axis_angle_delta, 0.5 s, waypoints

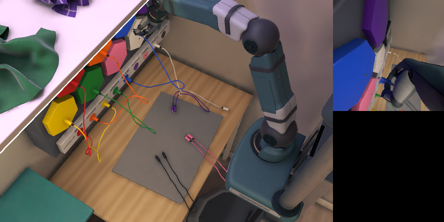R 667 -91 568, 52 49 -70, -12 -76 -63, 0, tips 17 36 106, 19 57 107, 6 46 63. Base. Camera 95 682 1493, 27 -48 -83, -86 -51 1

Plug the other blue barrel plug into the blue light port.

position: 2.6 0.1 0.2; rotation: -0.20 -0.98 0.09 3.1; thumb: 0.3 1.9 -1.1; index: 0.3 -1.7 -1.2; middle: 0.0 0.0 0.0
base: 0.0 0.0 0.0
